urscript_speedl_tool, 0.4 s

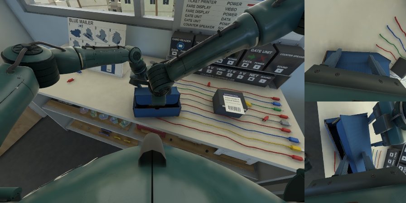R 21 386 357, 0 87 50, -1 -50 87, 41. L -14 447 475, 33 94 7, 94 -33 -1, 80. Base. Head 0 50. Camera 1257, 0 77 64, 100 0 0

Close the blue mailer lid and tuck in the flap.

speedl(in_tool([0.000, -0.004, 0.000, 0.01, 0.00, 0.00]), a=5) # right
rq_move(93) # right
speedl(in_tool([0.000, 0.000, 0.000, 0.00, -0.01, 0.00]), a=5) # left
rq_move(162) # left
set_base([0.000, 0.000, 0.000])
set_head([0.00, 0.00])
